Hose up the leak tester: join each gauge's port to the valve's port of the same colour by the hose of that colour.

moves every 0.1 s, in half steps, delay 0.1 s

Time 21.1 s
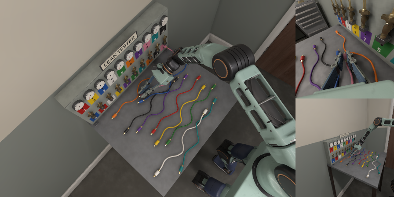C568 R475728347428556458451501587014e554624324

hold
hold
R500498500500502500500
R500490500500506500500
R500480502502512500500
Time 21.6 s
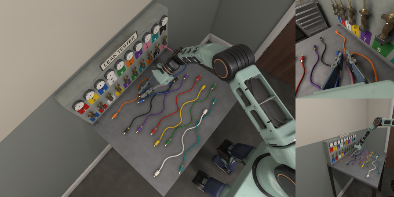C568 R475728347428556459451501587014e554623324

R506472515502518500500
R511474530500518500500
R512496537500512500500
R509522530
R505528517
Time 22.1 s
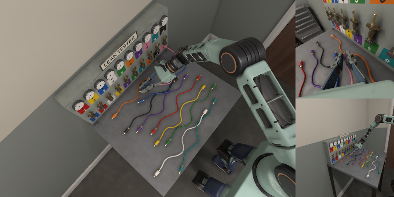C568 R476723352423556469463500593014e557617324

R503522507
hold
R500504500
hold
hold
R498500500500500500515
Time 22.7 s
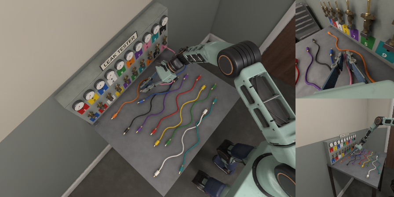C568 R477728354423556469463500593014e557622325

hold
R500500500
hold
hold
hold
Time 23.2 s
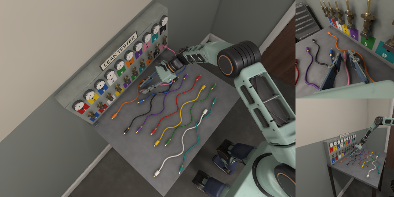C568 R477728354423556469463500593029e557622325

R500492500
R502478500500502500500
R514464500500510500500e523454498
R534456502500524500500
R550460502500534502500
R555474499500536502500
